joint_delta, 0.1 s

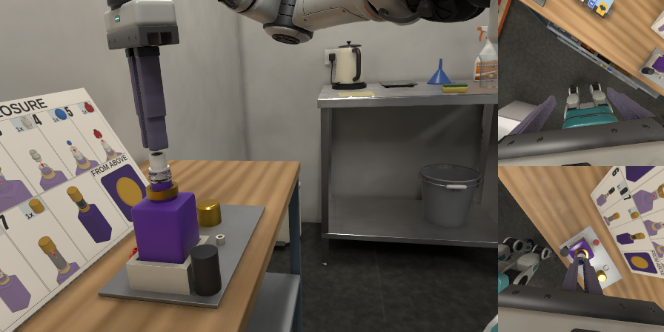R joints -52 82 71 116 -86 109 12, 309 -471 216, 0 0 -100, 14 -99 0, 13. L joints 123 15 -78 100 -54 103 -87, 305 13 383, 0 0 -100, 0 -100 0, 128. Torso joints 389. Base. Camera 407 30 326, -40 -86 -30, -90 44 -6

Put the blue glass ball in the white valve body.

R499496497501496497497498 B500500500
